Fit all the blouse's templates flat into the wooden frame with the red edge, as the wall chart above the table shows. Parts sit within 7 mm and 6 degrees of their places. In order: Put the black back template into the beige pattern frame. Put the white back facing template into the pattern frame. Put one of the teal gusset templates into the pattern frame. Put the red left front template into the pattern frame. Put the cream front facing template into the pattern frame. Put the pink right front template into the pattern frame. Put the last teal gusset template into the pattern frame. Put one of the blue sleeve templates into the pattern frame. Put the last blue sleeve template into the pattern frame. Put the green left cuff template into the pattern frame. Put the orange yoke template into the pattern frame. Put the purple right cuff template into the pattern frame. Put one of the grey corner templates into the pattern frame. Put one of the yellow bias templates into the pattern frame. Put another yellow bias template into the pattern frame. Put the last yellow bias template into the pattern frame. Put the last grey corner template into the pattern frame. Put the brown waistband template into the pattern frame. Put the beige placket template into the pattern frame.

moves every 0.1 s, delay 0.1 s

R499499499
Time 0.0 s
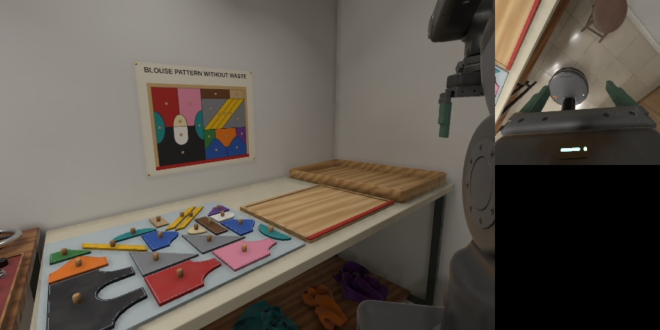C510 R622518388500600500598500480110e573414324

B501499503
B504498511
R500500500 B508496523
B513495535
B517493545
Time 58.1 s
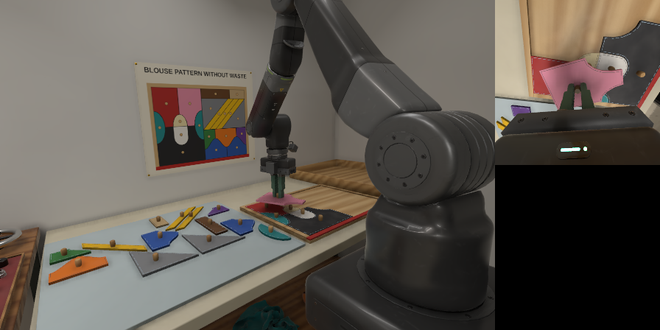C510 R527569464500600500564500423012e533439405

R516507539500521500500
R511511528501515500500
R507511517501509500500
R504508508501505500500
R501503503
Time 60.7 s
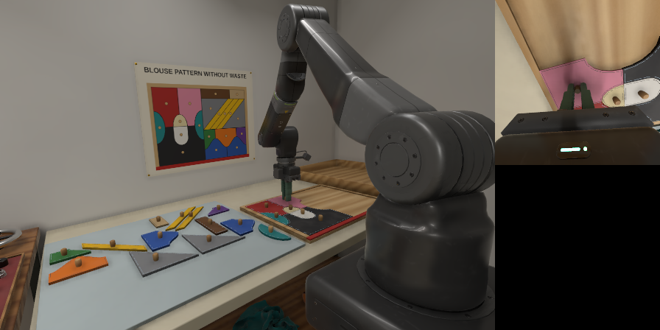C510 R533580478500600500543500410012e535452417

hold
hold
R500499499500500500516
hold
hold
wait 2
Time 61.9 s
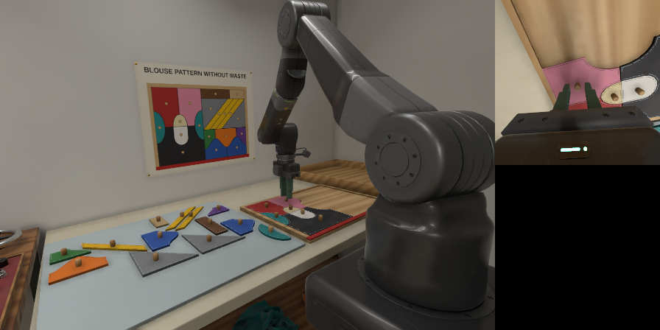C510 R532575478500600500543500410028e535448414

R492487473500496500500
R489491462500494500500
R486494452500492500500
R484497444500490500500
R482499438500490500500
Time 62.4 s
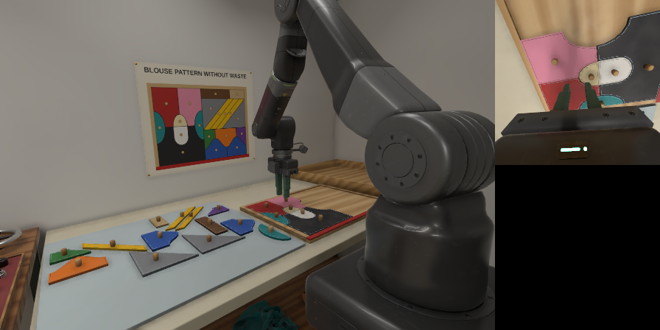C510 R525570456500600500554500416028e531437401

R482500437500490500500
R483499438500490500500
R484499441499490500500
R486501448499491500500
R488505458499493500500
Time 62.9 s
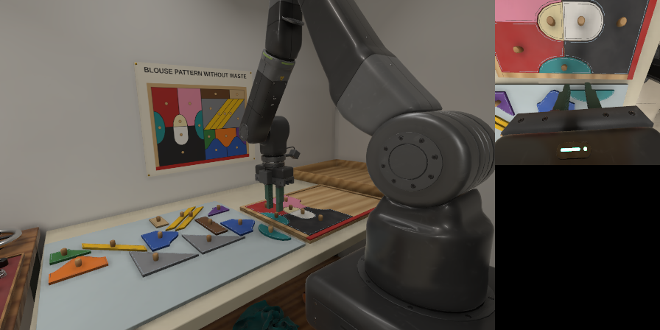C510 R514571423500600500569500428028e524429385

R492508470499495500500
R495508481500497501500
R498506490500498501500
hold
R500500499
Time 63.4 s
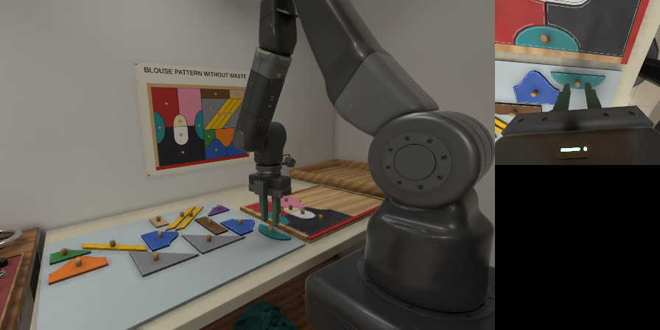C510 R512574416500600500573500431028e519429382

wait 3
R501500500
hold
R501500500
hold
hold
R501507499
R502515500
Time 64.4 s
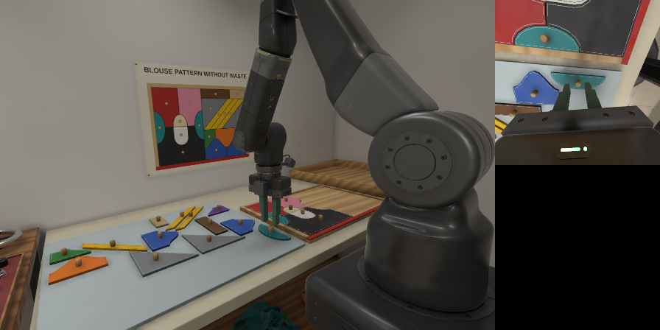C510 R512575416500600500573500431028e519430384

R502515500
R501510500
R500504499
hold
hold
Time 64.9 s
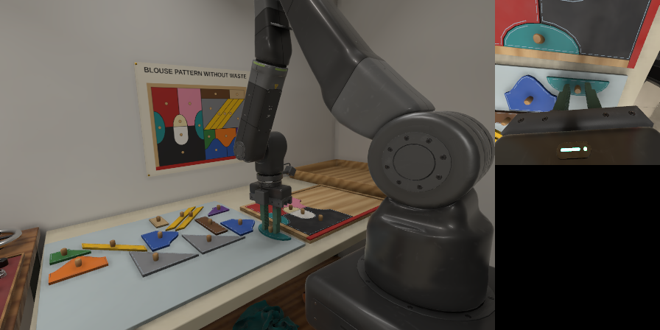C510 R512580416500600500573500431028e516434387

hold
R501500499500500500472
hold
hold
hold
hold
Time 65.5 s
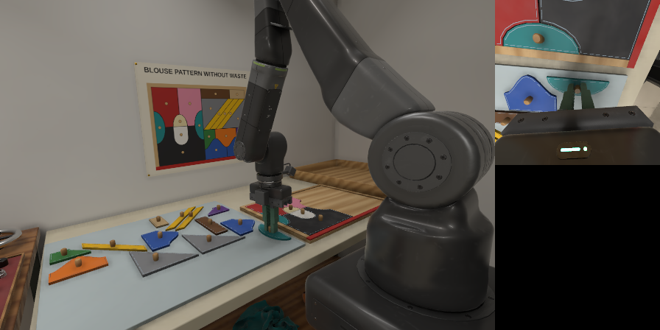C510 R512580416500600500573500431012e516434387

hold
R501493500
R501482500
R504476503
R509478510
R516484521
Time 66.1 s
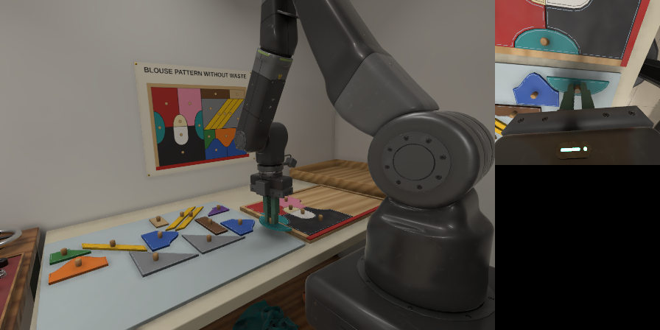C510 R514572418500600500573500431012e522428383

R523488530
R531492537500501500500
R536496544
R539499549
R540500550
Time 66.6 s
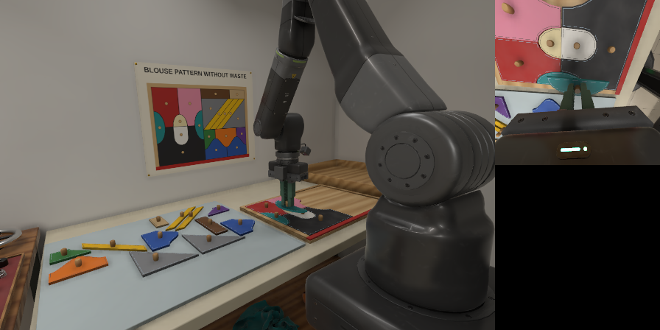C510 R531569439499600499572500431012e535430393

R539500548501501499500
R537500546
R532502540
R526507533
R519511523
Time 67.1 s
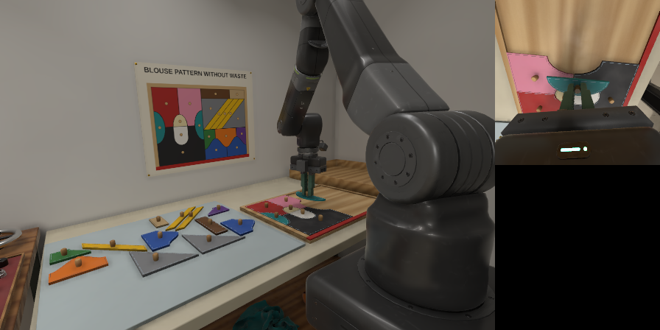C510 R550570462500600500571500430012e545437406

R512512514
R506508507
R502503502
hold
hold
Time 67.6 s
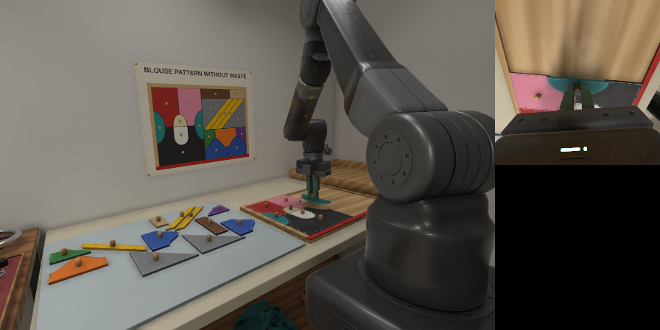C510 R554574466500600500571500430012e547441411

hold
hold
hold
R499499498
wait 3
R499505499
R499511499
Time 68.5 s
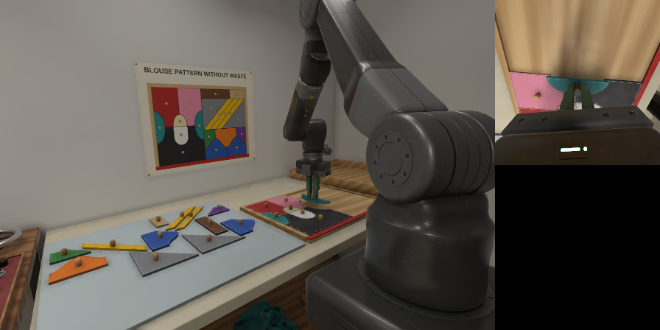C510 R554574466500600500571500430012e547442411

R499513499
R500510498
R499506497
R497502496
R497500497
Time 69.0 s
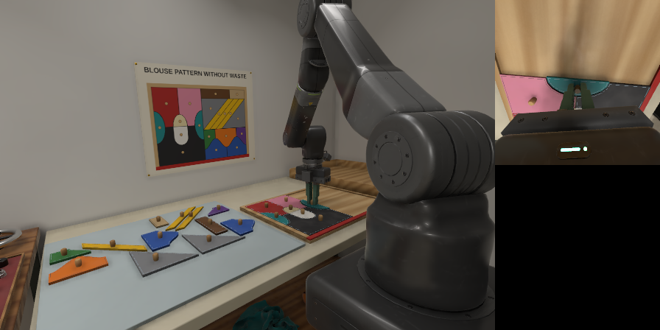C510 R553580465500600500571500430012e546444413

hold
hold
R500499499500501500516
hold
hold
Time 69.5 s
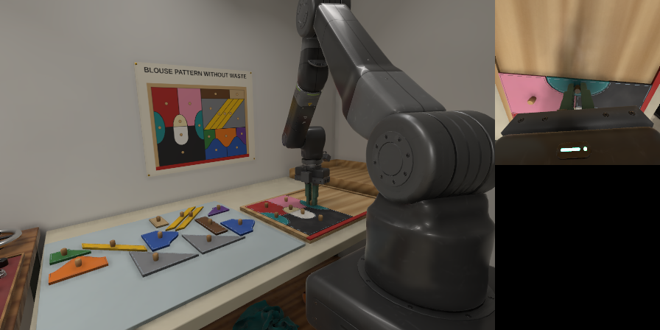C510 R553580465500600500571500430012e545444413

hold
hold
hold
R500494499
R500483499
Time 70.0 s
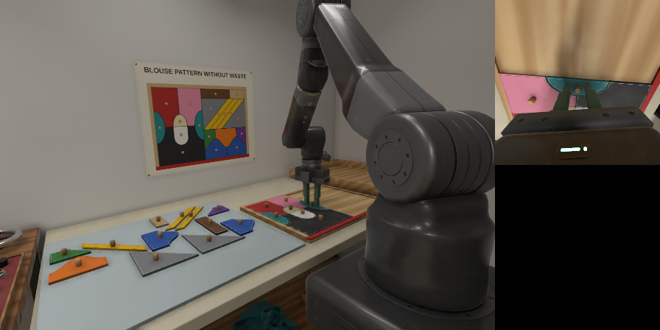C510 R553579465500600500571500429028e546444413

R495478496
R486482492
R474488487500499500500
R463491482
R453494477
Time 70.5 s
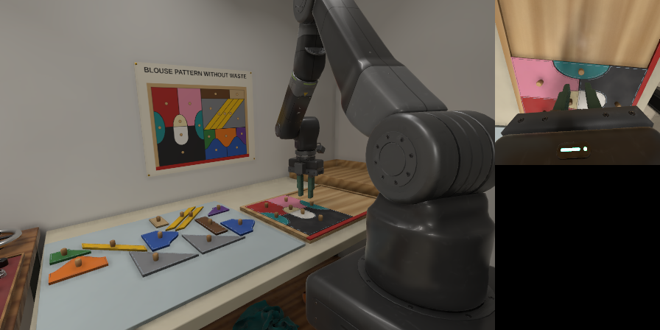C510 R542571460500600500571500430028e540438405

R445497473
R440499471
R439499470
R439500470
R439500470
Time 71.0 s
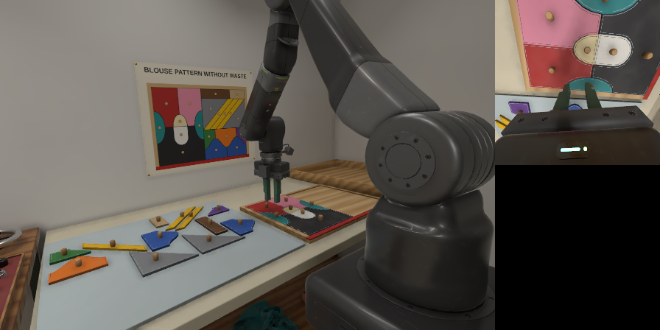C510 R510570446501600500571500430028e523436395

R439499470
R439499470
R439500470500499501500
R439500471
R439499471
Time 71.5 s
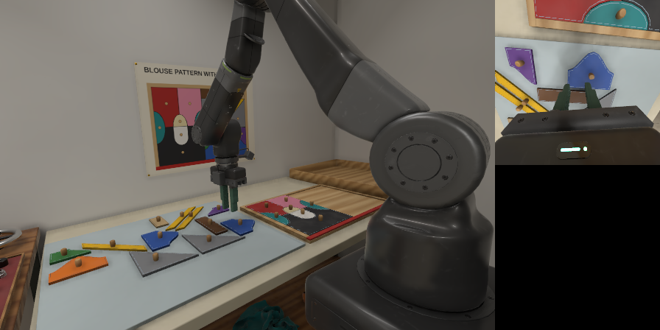C510 R476571432500600501572500431028e505438384

R439499471
R440500471
R443499473
R451501476
R461505481499499501500
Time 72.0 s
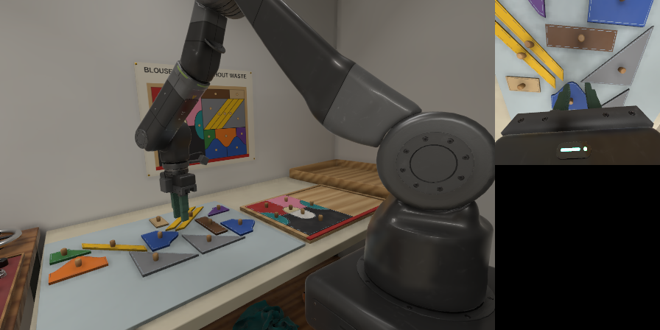C510 R445571418500600501572500431028e490444374

R472508486
R483508491
R491505496
hold
hold
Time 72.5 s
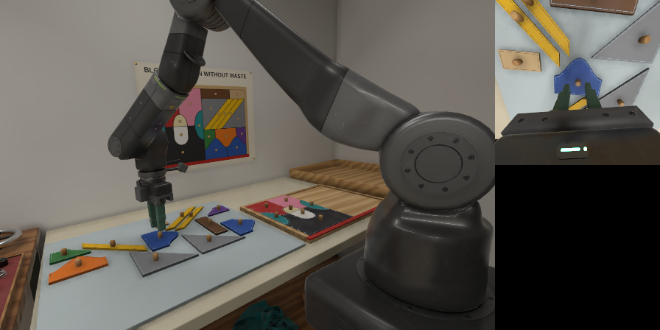C510 R435574414500600500573500431028e485449372

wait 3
R502499500
R503499501
hold
hold
R501499499
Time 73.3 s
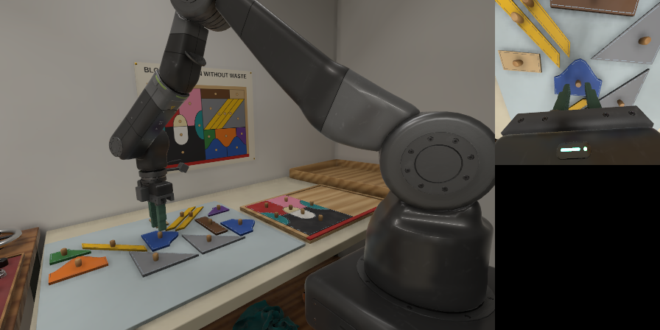C510 R436574414500600500573500431028e485449372

R501500499
R502507500
R503514500
R503514500
R502509500
R502504500
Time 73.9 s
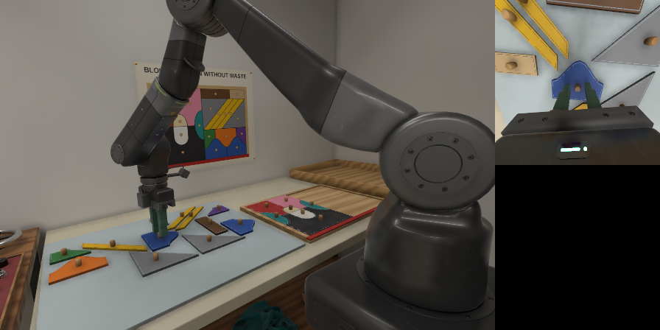C510 R436579414500600500573500431028e483452373

hold
hold
hold
R501499499500500500472
hold
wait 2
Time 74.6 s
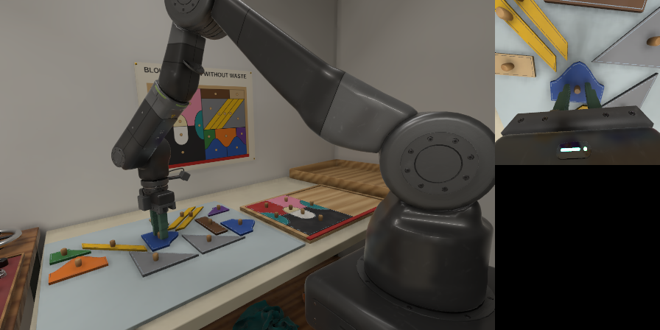C510 R436580414500600500573500431012e483452373

hold
hold
R501493500
R501482500
R506476502500498500500
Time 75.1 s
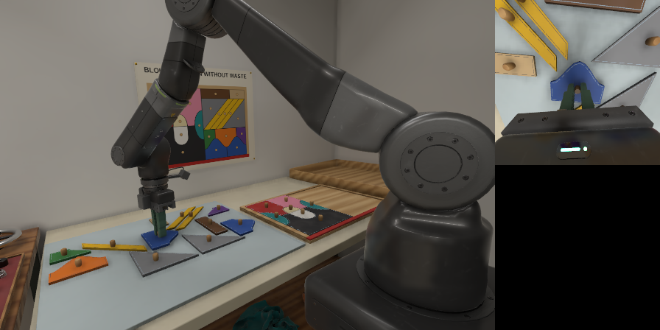C510 R436577414500600500573500431012e484450373

R516478504500496500500
R527483508500492500500
R538487511500489500500
R549492514500486499500
R558496517500483500500
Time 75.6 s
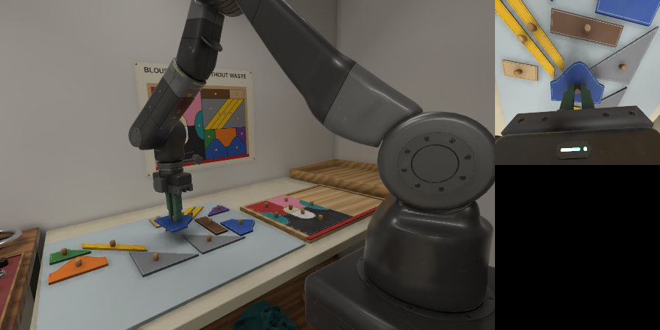C510 R453569418500600500583500444012e495441374

R562498519500481500500
R564499519501481500500
R564499518501481499500
R564499518500481499500
R564499519500481499500
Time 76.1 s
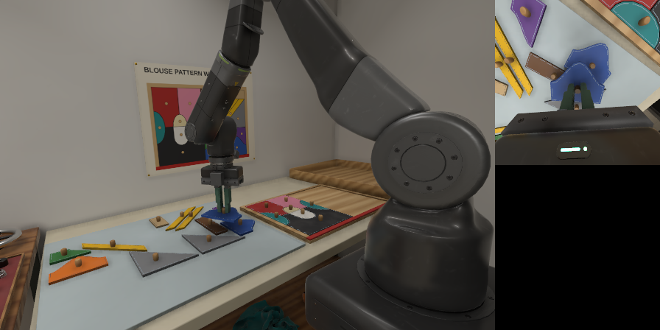C510 R487569427500600500597500477012e511433382

R564500519500481500500
R564499519500480500500
R563499519501480499500
R563499519501481499500
R564500518500481499500
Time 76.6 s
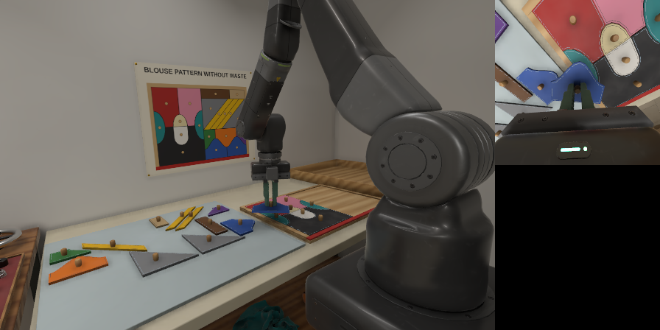C510 R525569438499600500599501517012e529430390

R564500519500481499500
R563499519501481499500
R563499519501480499500
R564499519500480499500
R562500518500481499500
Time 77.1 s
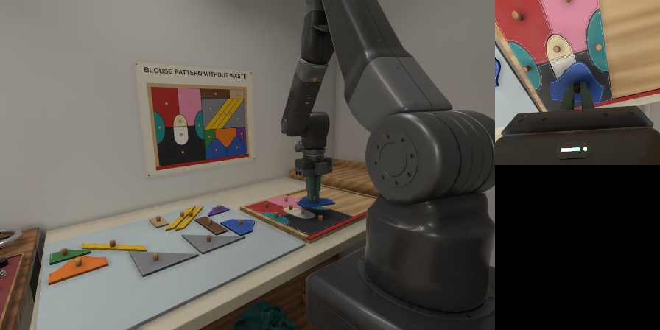C510 R559569447500600500586501551012e548431398

R559500517500482499500
R552502516501485499500
R542507513501488500500
R530510509500491500500
R519511506500494499500
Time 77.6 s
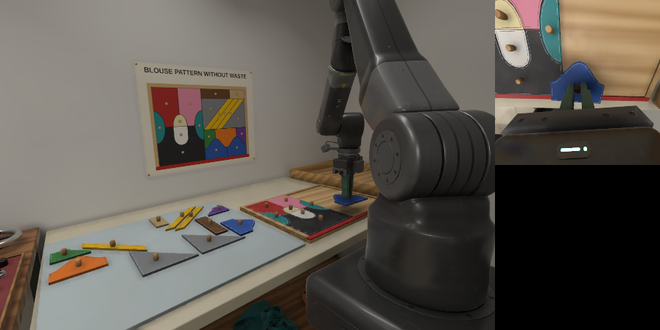C510 R581572453499600500572501569012e563435405

R509508503501496499500
R503504500
hold
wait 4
R498499499
hold
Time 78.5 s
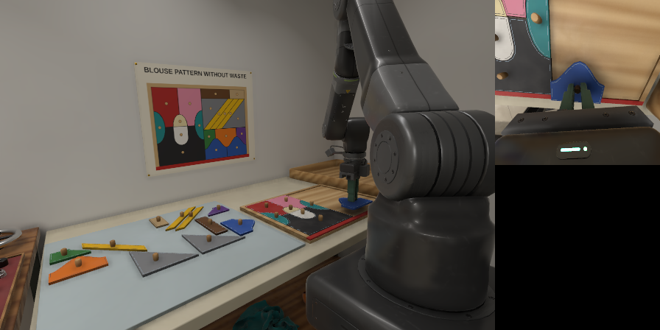C510 R584574454500600500570500571012e564437407

hold
hold
hold
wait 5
R500505498
R500510499
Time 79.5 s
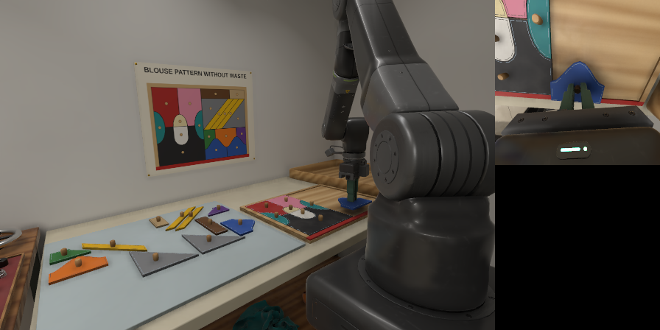C510 R583575453500600500570500571012e564438408

R500512499
R499510499
R499506497
R499503495
hold
